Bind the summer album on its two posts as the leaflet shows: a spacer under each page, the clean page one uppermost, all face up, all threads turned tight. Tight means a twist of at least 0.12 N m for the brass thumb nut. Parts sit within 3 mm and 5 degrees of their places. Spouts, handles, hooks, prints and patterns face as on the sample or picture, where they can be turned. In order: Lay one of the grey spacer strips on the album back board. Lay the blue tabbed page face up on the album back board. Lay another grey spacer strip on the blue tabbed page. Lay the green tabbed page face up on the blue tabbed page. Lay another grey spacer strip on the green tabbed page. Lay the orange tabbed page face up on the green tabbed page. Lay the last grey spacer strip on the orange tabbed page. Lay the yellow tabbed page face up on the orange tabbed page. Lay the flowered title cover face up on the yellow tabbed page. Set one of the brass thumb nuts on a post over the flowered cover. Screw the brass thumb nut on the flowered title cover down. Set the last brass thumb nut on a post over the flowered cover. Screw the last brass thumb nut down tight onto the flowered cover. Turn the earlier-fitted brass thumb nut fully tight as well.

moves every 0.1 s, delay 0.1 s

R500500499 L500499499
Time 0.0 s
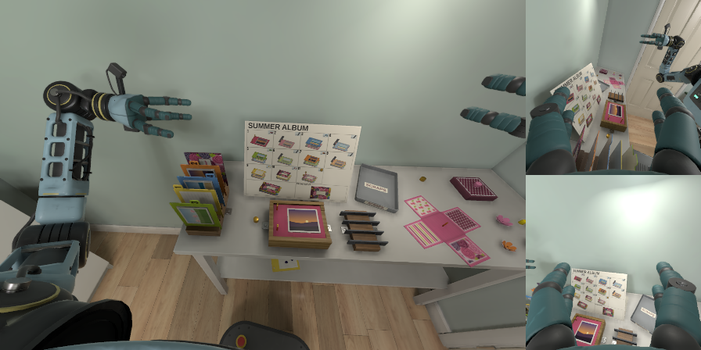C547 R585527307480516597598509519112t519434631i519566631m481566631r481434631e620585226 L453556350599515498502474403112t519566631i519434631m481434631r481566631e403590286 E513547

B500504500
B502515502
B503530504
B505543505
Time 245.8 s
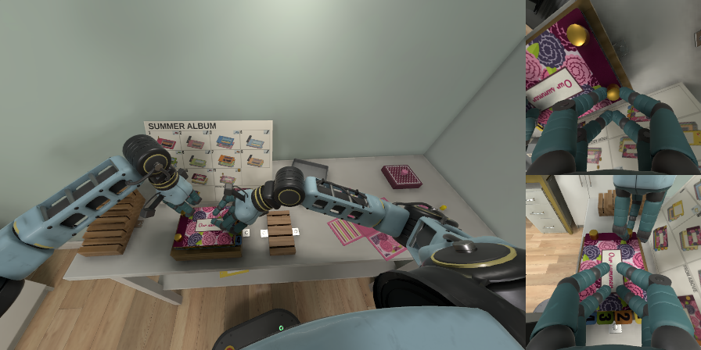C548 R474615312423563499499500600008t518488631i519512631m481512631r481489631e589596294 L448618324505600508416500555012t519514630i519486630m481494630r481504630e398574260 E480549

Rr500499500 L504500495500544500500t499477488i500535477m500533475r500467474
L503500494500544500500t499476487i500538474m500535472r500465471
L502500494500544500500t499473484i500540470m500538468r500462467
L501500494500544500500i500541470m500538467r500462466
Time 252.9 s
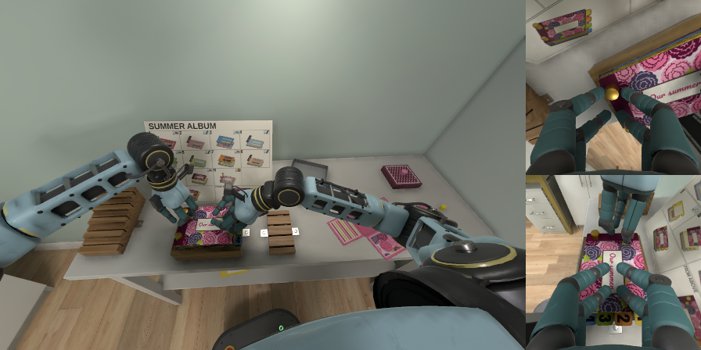C548 R474615312423563500499499600008t518488631i519512631m481512631r481489631e588596294 L444618317497600492592499461020t518517632i519481631m481490631r481512631e397566263 E480549

Lt500494499m500505500r500495500
Lt500493499r500494500
Rr500493503
Lt500488495i500518493m500517491r500483491
Lt500477487i500534481m500532477r500468477
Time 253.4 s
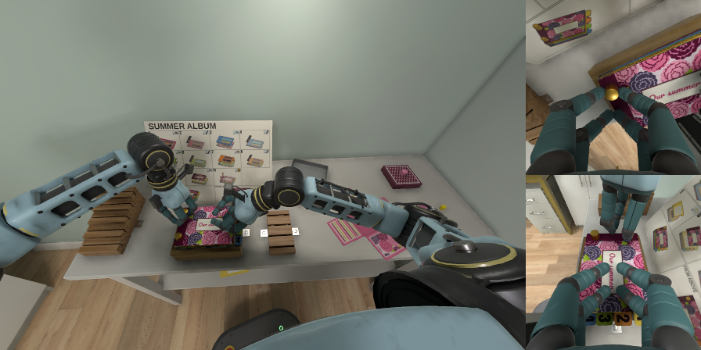C548 R474615312423563500499499600008t518488631i519512631m481511631r481489631e588597294 L445618317497600492592499461014t518512631i519483631m481494632r481506632e397566263 E480549

L497503500500501501500t500470480i500544468m500541463r500460463
L496503501500508501500i500542469r500461464
L495502501500516501500r500461465
L495502501499522501500t500471482
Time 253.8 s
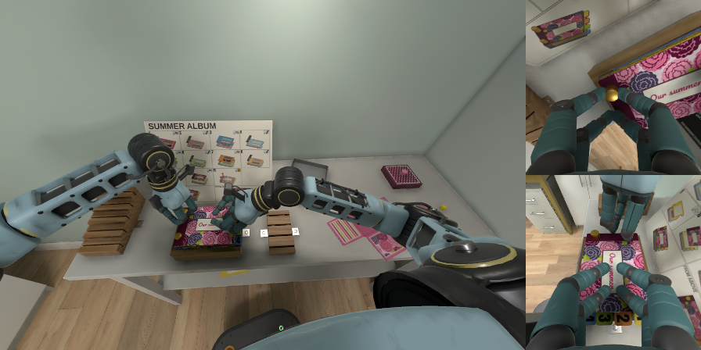C548 R474615312423563500499499600008t518488631i519512631m481511631r481489631e588596294 L444619317496600492588500453010t519511630i519485630m481496631r481505631e397565263 E480549

Rr500492503 L495502502499523501500
L496502502499517501500
L497502501500509500500
hold
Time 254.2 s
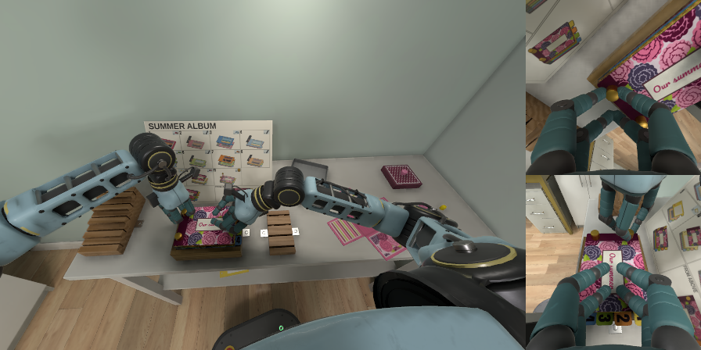C548 R474615312423563499499500600008t518488631i519512631m481512631r481489631e588597294 L444619317494600493577500436008t519510630i519486630m481496631r481505631e397565263 E480549

Li500540471
hold
Lt499479488i500532481m500533475r500468476
Lt500492497i500512496m500513494r500488494
Lt500501500i500499500m500499500r500501500
Lt500503500i500497500m500497500r500503500
Rr500492502 Lt500504500i500495500m500495500r500504500
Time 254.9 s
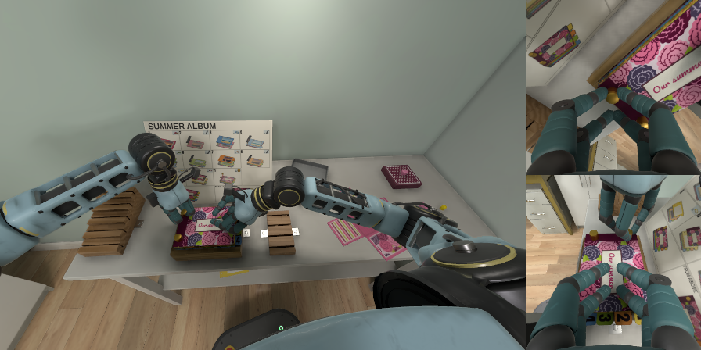C548 R474615312422563499499500600008t518488631i519512631m481511631r481489631e589596294 L443619317494600493576500435012t519512630i519485630m481494631r481507631e397565263 E480549

Lt499507500i500492500m500489499r500511499
Lt499508501i500491501r500510500
Lt499509502i500491501m500492500
Lt499508502i500492501
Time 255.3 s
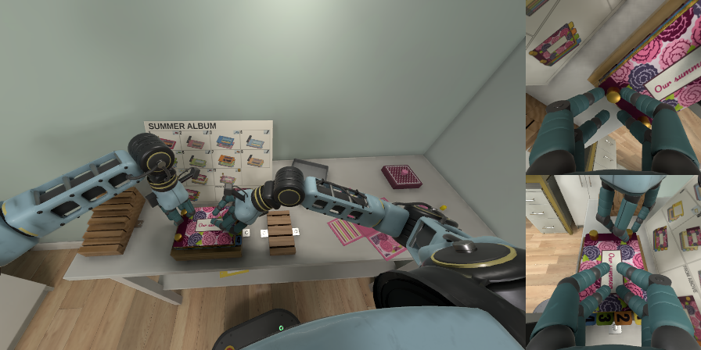C548 R474615312423563500499499600008t518488631i519512631m481511631r481488631e589596294 L443619317494600493576500435024t519518629i519478630m481484631r481516631e397565263 E480549

Li500501501
Rm500505502 L500502499499498501500t500507502i500507500
L501502498499488501500t500507502i500508500
L502502496500476500500
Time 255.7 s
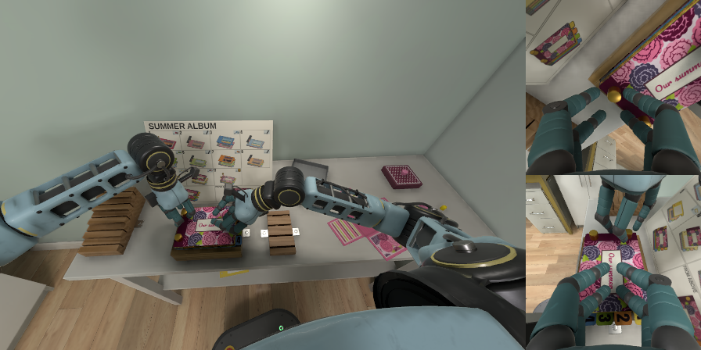C548 R474615312423563500499499600008t518488631i519512631m481511631r481488631e589596294 L443619317494600493577500436028t518520630i519476631m481482631r481518631e397565263 E480549

L505502495500461500500t500506502
L506502495500451500500
Rm500506502 L506502496500451501500t501504502
Rr500493503 L505502498500458501500
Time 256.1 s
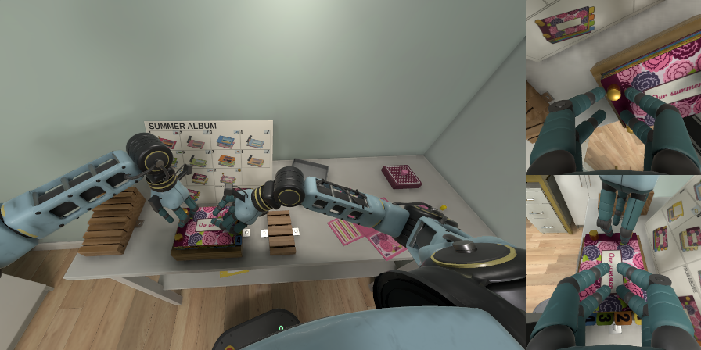C548 R474615312423563500499499600008t518488631i519512631m481511631r481488631e589596294 L444618316498600491595500469026t518523631i519481631m481482631r481518631e397566262 E480549

L503503500500473500500t501502501
Lt501500501
Rr500492503 L500503500t501499500
L500503500499499501500t501498500
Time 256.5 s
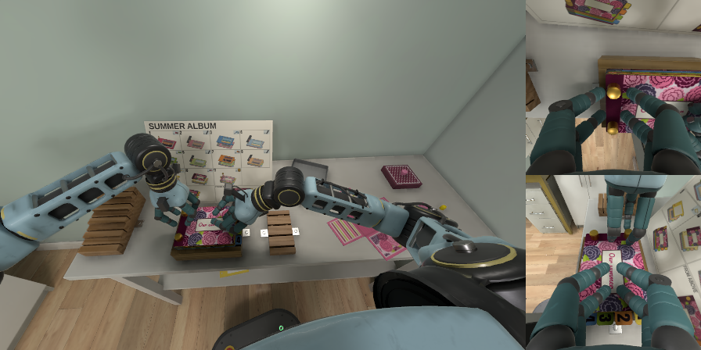C548 R474615312423563500499499600008t518488631i519512631m481512631r481489631e589596294 L446618316501600491600499507027t518525632i519482631m481482631r481518631e396567262 E480549

hold
L499503500t501497500
Rm500505502 Lt500494499i500501500m500501500r500499500
L499502500t500493498i500507498m500507498r500492498
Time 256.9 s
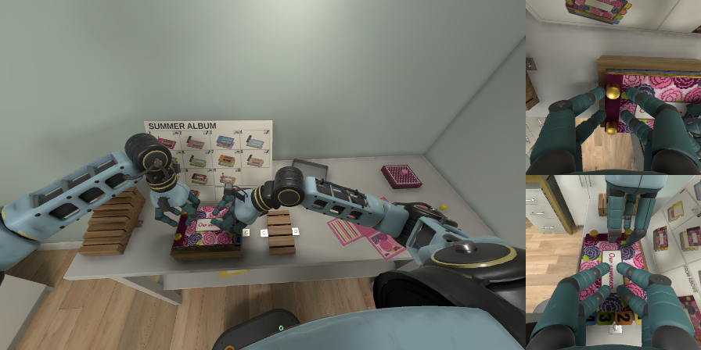C548 R474615312423563500499499600008t518488631i519512631m481512631r481489631e589597294 L446618316501600491600499507026t519524632i519482631m481482631r481518631e397567262 E480549

Rr500491503 L499501500t500487495i500516494m500517493r500483493
Lt500479491i500529486m500529485r500471485
Lt500474485i500539473m500536474r500464474
Lt500474485i500539471
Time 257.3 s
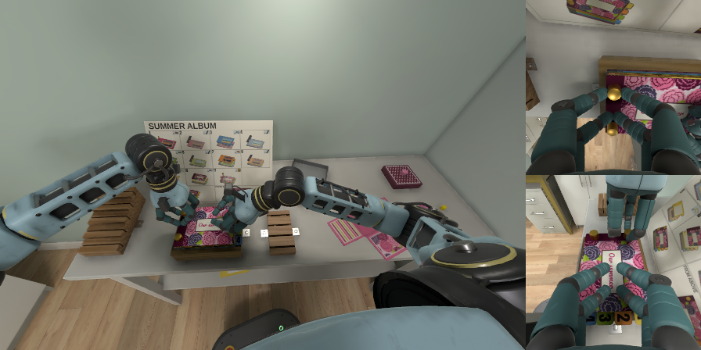C548 R474615312423563499499500600008t518488631i519512631m481512631r481489631e589596294 L446618315501600491600500508013t519516629i519487630m481495627r481505627e397567262 E480549

Lt500473485i500540471m500531476r500469476
Lt499474486
hold
hold
Rm500505501
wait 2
L499499499500508500500
L498499499500515500500
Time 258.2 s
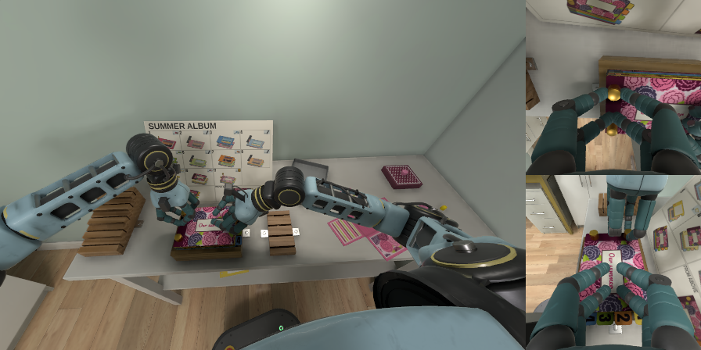C548 R474615312423563499499500600008t518488631i519512631m481512631r481489631e589596293 L446619315500600490600500506012t519515629i519487630m481495626r481504627e397567262 E480549

Rm500504502 L497499500500521500500
L497500500500521500500
L498500500500515500500t500478490i500536476m500526482r500474482
Lt500478489m500527481r500473481
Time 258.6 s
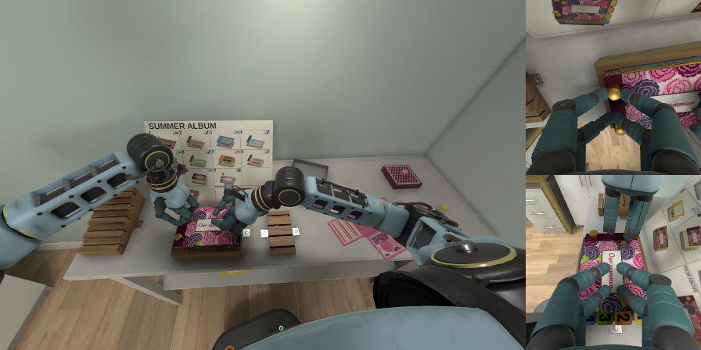C548 R474615312423563499499500600008t518488631i519512631m481512631r481489631e589596294 L445619315498600490599501485011t518515629i519487630m481495626r481505627e397566262 E480549

Rm500503502 Lt500480491i500533479m500524484r500476484
Li500534478m500525483r500475483
Lt500477488i500538473m500529479r500472479
Lt500481491i500532480m500524484r500476484
Rm500504501r500492502 Lt500493497i500512495m500509495r500491495
Lt500501500i500499500m500499500r500501500
Lt500503500i500497500m500497500r500503500
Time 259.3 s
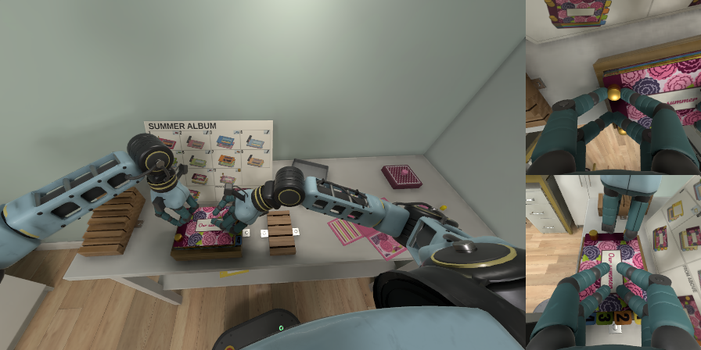C548 R474615312423563500499500600008t518488631i519512631m481512631r481488631e589596293 L445619315498599490598501482013t519515629i519486630m481494627r481505627e397566262 E480549

Lt500503500m500497500
hold
Lt499500500r500501500
L500499500t500498500
hold
L500498500
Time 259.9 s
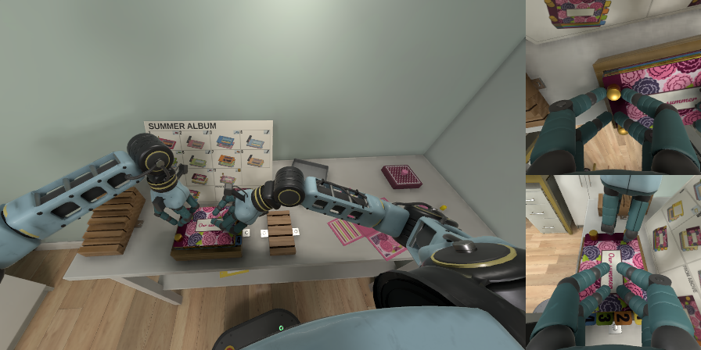C548 R474615312423563500499500600008t518488631i519512631m481512631r481488631e589596293 L445618315498600490598501481017t518517629i519483630m481491627r481508627e397566262 E480549

R500504499 L500496499t500499500
R500496499 L499487499
R501485499500500499500m500503502r500493503 L499478499501500500500t500504500i500494500m500493501r500508501
R505473498502501496500 L497468496502500500500t500520501i500481501m500476503r500524503
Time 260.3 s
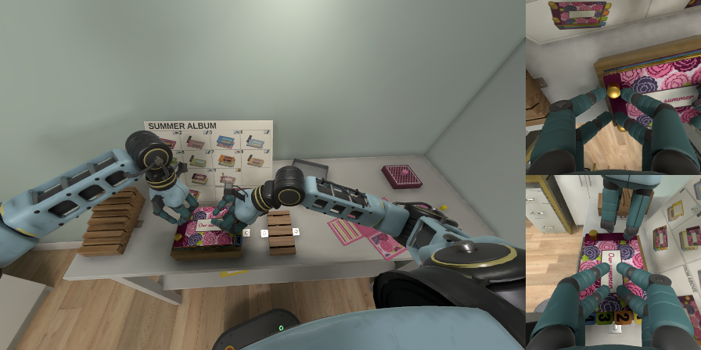C548 R474614312423564499499500600008t518488631i519512631m481514632r481483633e589596294 L445615315498600491598501481019t518517629i519482630m481490627r481510627e397565262 E480549

R510466497504502493500t500494499i500506500m500505499r500496499 L495464490504500500500t500520501i500480501m500475503r500526503
R517469496506502488500t500482500i500518501m500515499r500488498 L487463479509500501500t500515501m500480502r500520502
R522475496507503484500t500475500i500525500m500523499r500481498 L479466469513501502500m500489501r500511501
R525481496508503482500m500519499 L473468462516501503500m500494501r500506501
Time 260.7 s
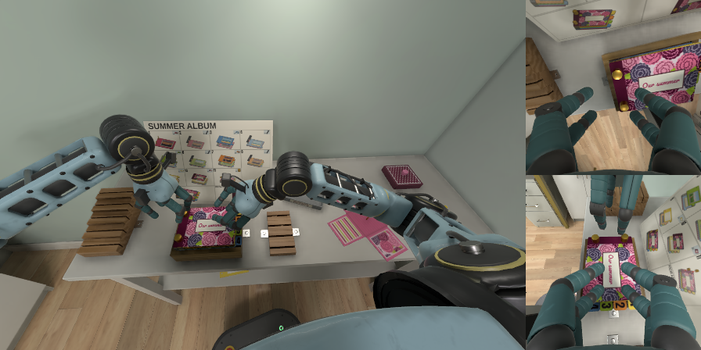C548 R479604311431572505501494600038t518472632i519526632m481527632r481472632e588591299 L441602310497600500598503481057t518537631i519464631m481465631r481535631e390560255 E480549

R526483497508504481500 L471471459517500503500i500498500
R526483497508504480500 L471472458518500503500r500502500
R527483497508504480500 L471473459518500503500
R527483497509504480500 L474476464516500503500
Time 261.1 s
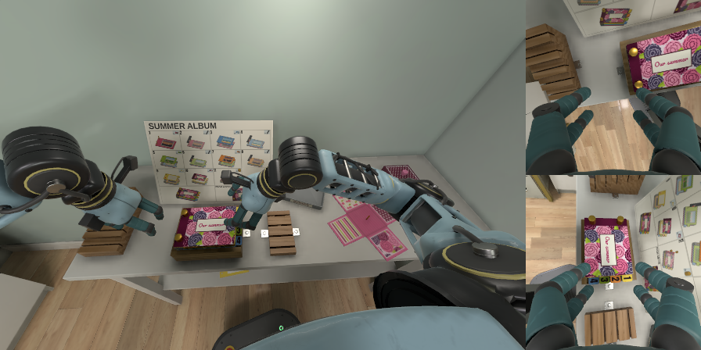C548 R489598310450585515503484599059t518462631i519538631m481538631r481463631e585586305 L431592297494597522598510482059t518538631i519462631m481463631r481538631e379556235 E480549

R526483497509504481500e485476521 L479480471512500503500
R524485498508504482500e488471521 L488487482507500502500
R521487499506503485500e492470518 L495494491
R514492500504502490500e496478512
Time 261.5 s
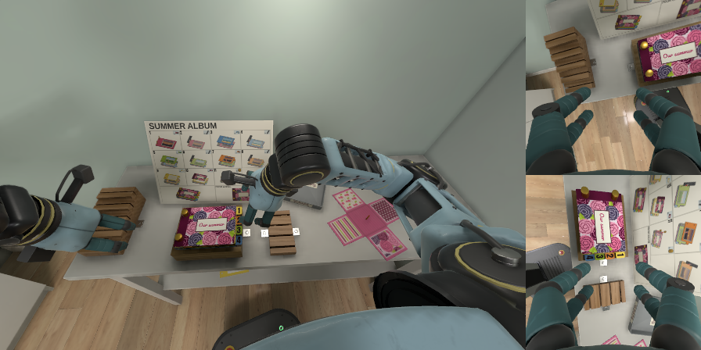C548 R497593310467591525504475597060t518462631i519538631m481538631r481462631e582580311 L425587290491594533598515484059t518538631i519462631m481463631r481538631e376553222 E480549

Re498488506
hold
hold
hold
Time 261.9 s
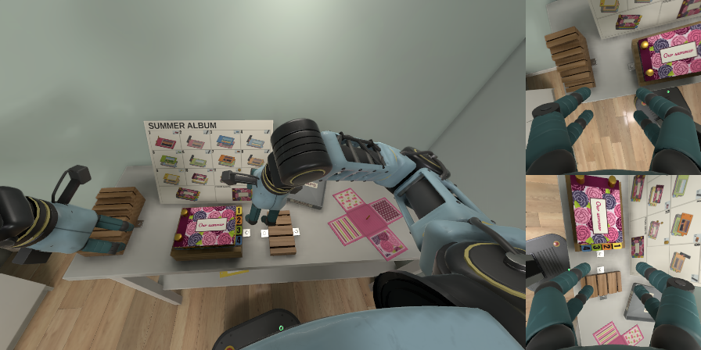C548 R499592310473592527503472596060t518462631i519538631m481538631r481462631e580574314 L425587290491594533598515484059t518538631i519462631m481463631r481538631e376553220 E480549

hold
hold
hold
hold
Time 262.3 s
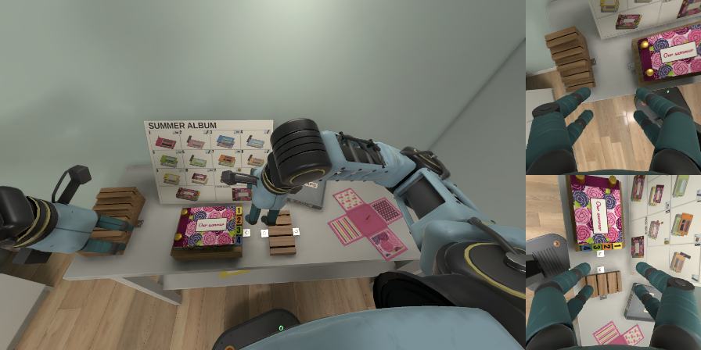C548 R499592310473592527503472596060t518462631i519538631m481538631r481462631e580574314 L425587290491594533598515484059t518538631i519462631m481463631r481538631e376553220 E480549

hold
hold
hold
hold
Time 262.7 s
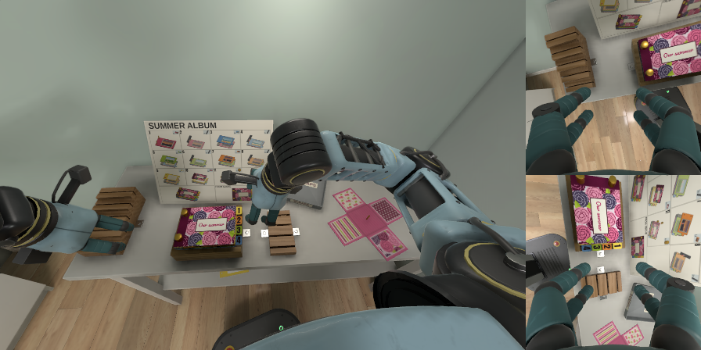C548 R499592310473592527503472596060t518462631i519538631m481538631r481462631e580574314 L425587290491594533598515484059t518538631i519462631m481463631r481538631e376553220 E480549

done
